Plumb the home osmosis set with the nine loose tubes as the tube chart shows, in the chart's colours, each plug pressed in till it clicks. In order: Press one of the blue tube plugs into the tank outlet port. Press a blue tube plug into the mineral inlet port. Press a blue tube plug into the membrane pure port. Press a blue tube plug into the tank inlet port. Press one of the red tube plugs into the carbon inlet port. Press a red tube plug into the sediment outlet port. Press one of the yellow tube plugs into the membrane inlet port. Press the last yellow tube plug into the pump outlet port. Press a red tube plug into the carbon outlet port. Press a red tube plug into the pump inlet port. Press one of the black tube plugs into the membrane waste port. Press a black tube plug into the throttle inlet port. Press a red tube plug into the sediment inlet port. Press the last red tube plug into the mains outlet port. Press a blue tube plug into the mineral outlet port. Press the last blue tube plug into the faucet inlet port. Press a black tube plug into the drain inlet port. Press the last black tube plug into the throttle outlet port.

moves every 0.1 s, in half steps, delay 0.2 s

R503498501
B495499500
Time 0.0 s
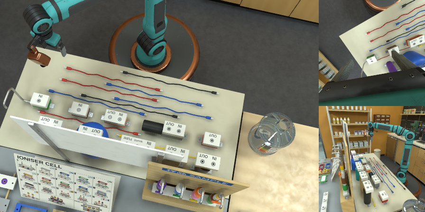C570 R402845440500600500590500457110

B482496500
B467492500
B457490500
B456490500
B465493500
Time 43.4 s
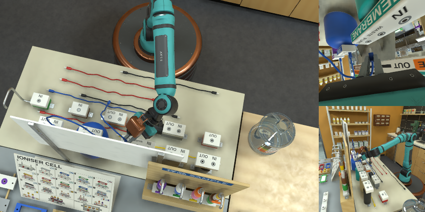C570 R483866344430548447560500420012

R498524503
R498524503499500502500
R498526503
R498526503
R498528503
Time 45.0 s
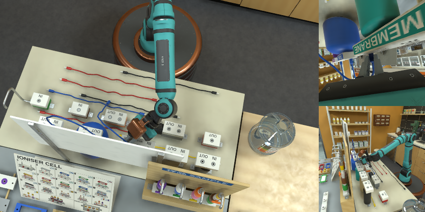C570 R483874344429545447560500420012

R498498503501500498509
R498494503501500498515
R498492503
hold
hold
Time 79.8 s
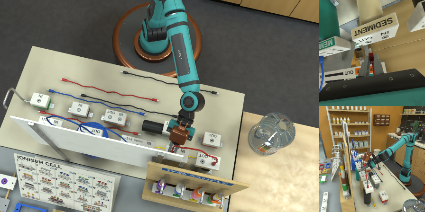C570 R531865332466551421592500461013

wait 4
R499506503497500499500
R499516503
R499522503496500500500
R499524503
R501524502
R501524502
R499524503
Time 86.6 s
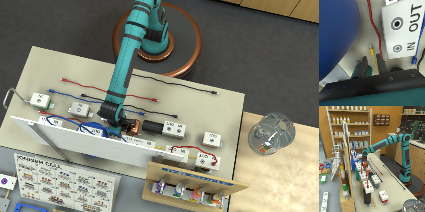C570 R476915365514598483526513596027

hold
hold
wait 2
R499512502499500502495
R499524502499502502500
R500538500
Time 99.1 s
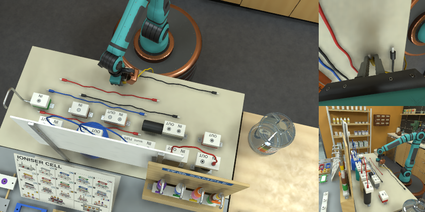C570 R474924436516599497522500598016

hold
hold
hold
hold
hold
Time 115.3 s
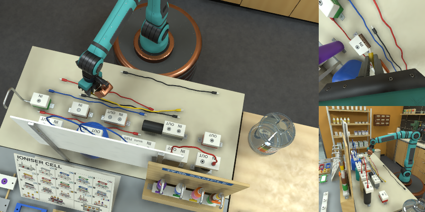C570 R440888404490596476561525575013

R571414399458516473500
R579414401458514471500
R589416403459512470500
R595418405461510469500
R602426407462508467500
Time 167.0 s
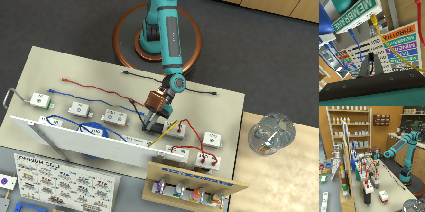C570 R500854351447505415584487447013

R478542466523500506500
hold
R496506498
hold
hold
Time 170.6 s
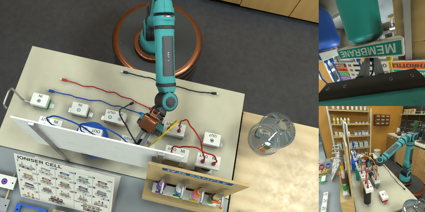C570 R495873341446515417584501446023

hold
hold
hold
R509488521
R521480539
R533474569506502501500
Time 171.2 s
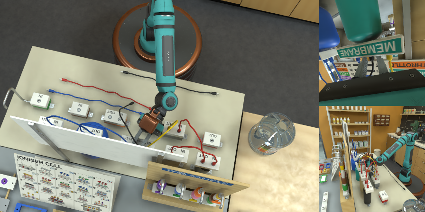C570 R495872341446515417584501446027

R539478589511504502500
R533496610522510505500
R527518621530514506500
R516538627539516508500
R508548626542518507500
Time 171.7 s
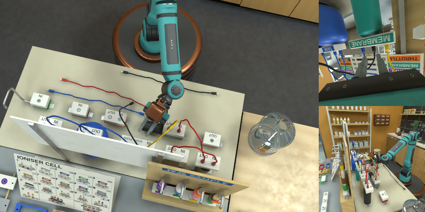C570 R501870358442521421582508443027

R503554622543520508500
R501556620544520509500
R499558618545520508500
R497558619545522507500
R496558619544522505500
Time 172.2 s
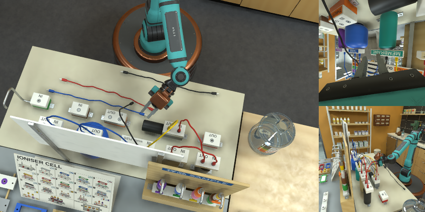C570 R503879380433536435574527438027

R493560620544522504500
R491562621544524501500
R491564623544524498500
R485564616541522494500
R478566604537520492500
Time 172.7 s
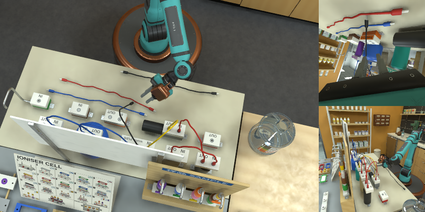C570 R502893405423550461563549440027

R467564570530516491500
R464558537523514492500
R470540512
hold
hold
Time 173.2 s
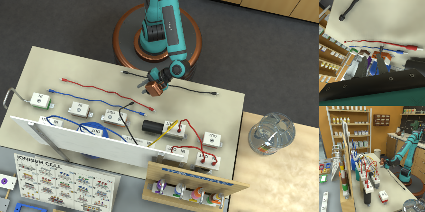C570 R496905418423560480560558444027

hold
hold
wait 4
R495508489498506489494
R492518477494512476500
R490524469492516466500
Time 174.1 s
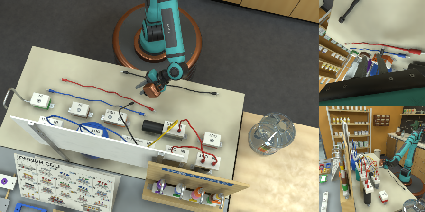C570 R495906418423561481560557444023

R489522469491518462500
R490520473491518459500
R492518474490518459500
R490518476490518459500
R488516478488518461500
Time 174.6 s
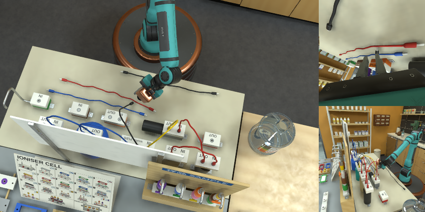C570 R493911412439578486564538434021

R480522478490516463500
R474528478492514471500
R469530478496508480500
R470530479
R475522486498502496500
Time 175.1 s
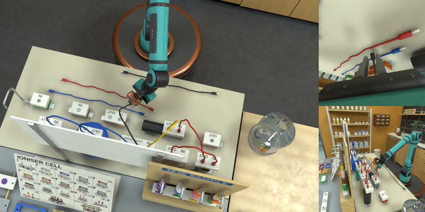C570 R490916408456589486564520426021

R484516491
hold
hold
hold
R499498502500500500479
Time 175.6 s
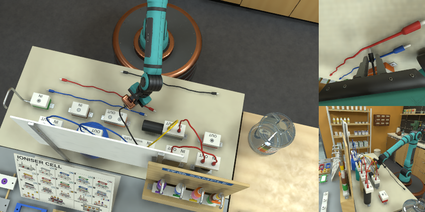C570 R486920405459590486563518425021

hold
hold
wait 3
R507476504497500503500
R512452502492498506500
R506426490483496511500
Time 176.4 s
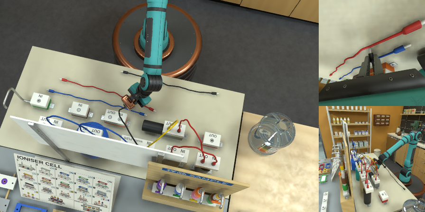C570 R486920405459590486563518425013

R495414475475494518500
R481416458468492523500
R470424449463492526500
R464438446460492526500
R462448446457490526500
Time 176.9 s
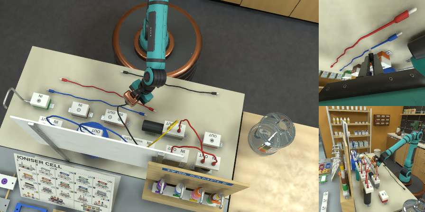C570 R485906401451583473564514424013

R463458448457490526500
R462466449458488524500
R461474447459486525500
R462482447462486525500
R470502453468486523500
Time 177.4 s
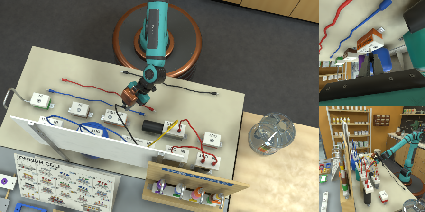C570 R478898391441564451567505426013

R478518462475486518500
R489520477
hold
R500504497497498503500
hold
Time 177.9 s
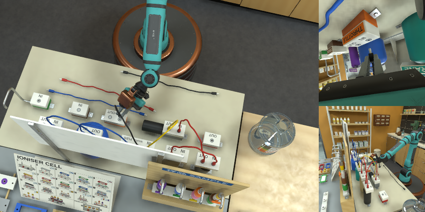C570 R472898382438544435573500431013

hold
hold
hold
R499508501
R497518503499500499500
R497524503
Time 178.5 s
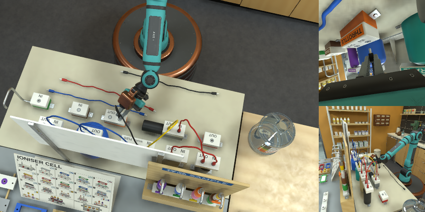C570 R472899381438543434573500432013

R498524504
R500524503
R500524503
R501526501
R500526503
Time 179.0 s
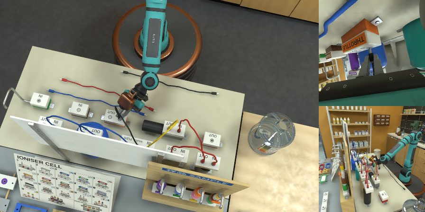C570 R472904381439543433573499432013

R500528503
R500526503
R499524501
hold
hold
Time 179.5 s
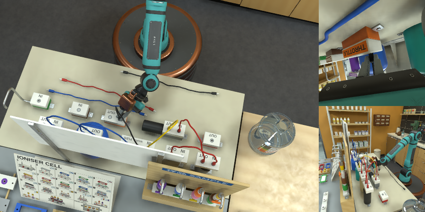C570 R472907381438541433573499432013

hold
R499508501
R499502501
hold
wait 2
R500500503
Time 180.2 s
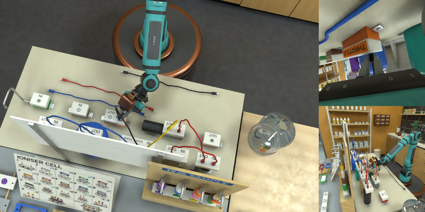C570 R472907381439542433573499432013

hold
hold
R500496503500500500509
R500492503500500500514
hold
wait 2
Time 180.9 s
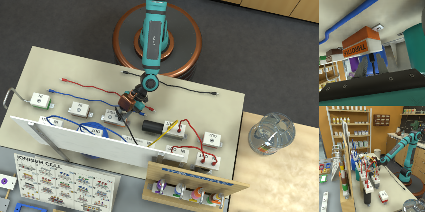C570 R472907381439542433573499432027

hold
R516482518500504492500
R531466534501510483500
R544458544501518472500
R547462543501524463500
R546476534501526459500
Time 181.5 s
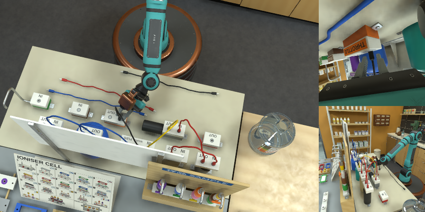C570 R474905383439544435572497431027

R541486526504528457500
R537494521506528458500
R532498517507528458500
R533502515507528458500
R531502514509530459500
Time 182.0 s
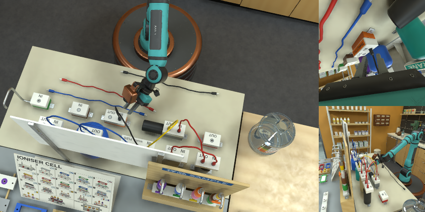C570 R482900390442561446556481419027

R531504515510528457500
R531504515511528459500
R531504515512528460500
R531502515512528460500
R532502513514528458500
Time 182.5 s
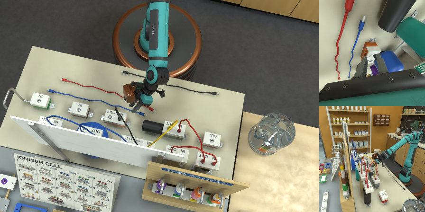C570 R489901393454580462529473408027

R532504514514528458500
R532506514513528460500
R533506514513528459500
R533506514513528459500
R532506514512528458500
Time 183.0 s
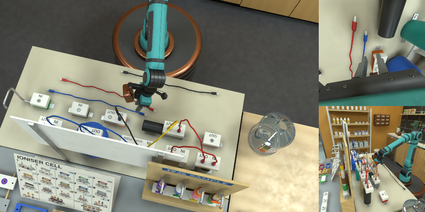C570 R495903395471592475506476403027

R533508513512528457500
R535508513510528459500
R536510513508528458500
R539512513506528458500
R540518513504528458500
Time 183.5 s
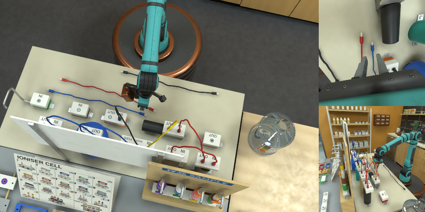C570 R502905397497599487479487403027

R539526512502528458500
R531542511500526462500
R523552508499522468500
R513544505
R506524504499508489500
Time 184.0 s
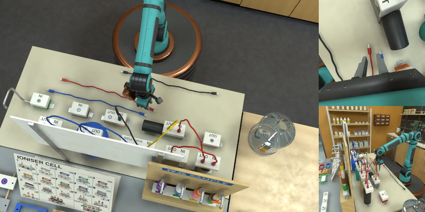C570 R509909399520597488460497408027

hold
hold
hold
hold
hold
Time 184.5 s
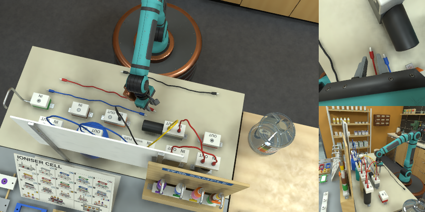C570 R511915400528595486454500411027

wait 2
R503512501500500500494
R504528503
R504540503
R504542503
R501536502
R501524502
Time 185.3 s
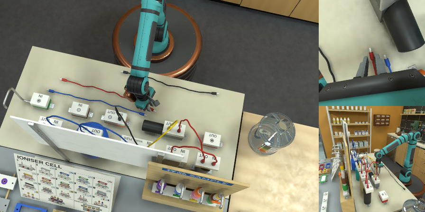C570 R511920400528595486454500411021

hold
R499504503
hold
R499500503500500500479
hold
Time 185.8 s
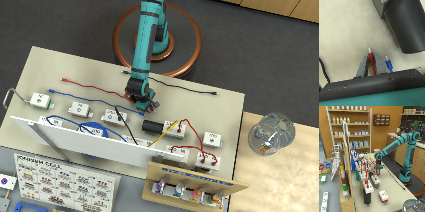C570 R511924400528595486454500411021

R501498502
hold
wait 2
R502472504491490505500
R505446504481478507500
R512420505473470513500
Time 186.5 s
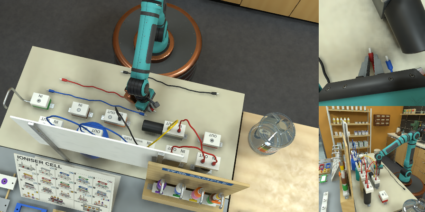C570 R511924400528595486454500411013

R519408507467466515500
R527402508466466518500
R534398511466464518500
R539396513466466520500
R546396513464466521500
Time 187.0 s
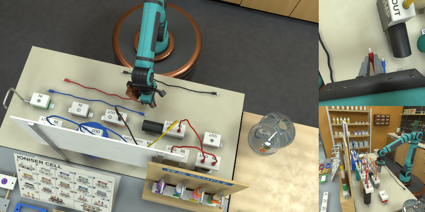C570 R515906401522594472477477405013

R555396514463468521500
R565396516463470523500
R574396519464470523500
R580398518462472525500
R587398519463474525500
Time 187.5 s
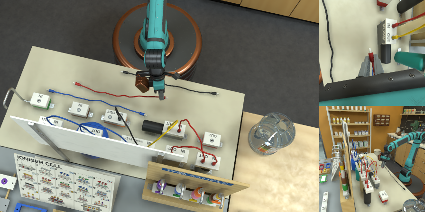C570 R525888403516588456501455410013

R595398519461476526500
R602398519461478528500
R609400519461478528500
R614402518460480528500
R618404518461484528500
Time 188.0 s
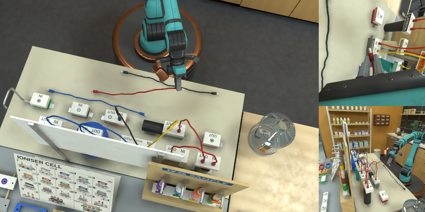C570 R543868407510577437525437426013

R622406514461486530500
R625408512461490531500
R625412508460494533500
R626418504461498533500
R623426495461504535500
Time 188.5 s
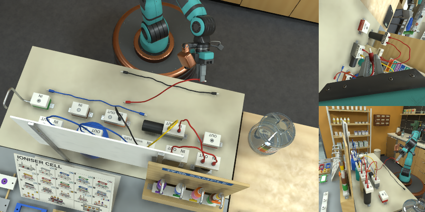C570 R566850409502560420546429447013

R614436486466508537500
R594452471470516539500
R572470457474522540500
R541492438483528540500
R511510423491534538500
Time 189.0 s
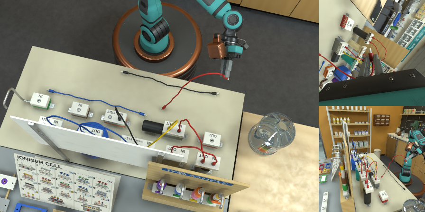C570 R588837407485539409562432461013

R481526406499536538500
R458536394506538536500
R437544388512536533500
R424546384515534528500
R417544385517532525500
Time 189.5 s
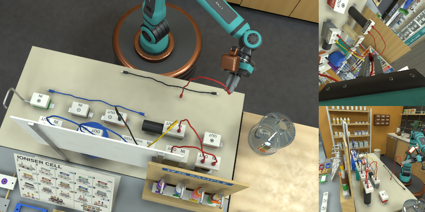C570 R588841390457528414568447449013

R413542385518528521500
R410540387519526521500
R408540388518524518500
R407538388520522516500
R407538388519520514500
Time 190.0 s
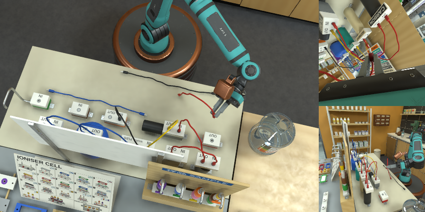C570 R571850364435529430562467429013

R407538389520520514500
R407538392520520516500
R412536397521520515500
R419536407521518515500
R432536425523518513500
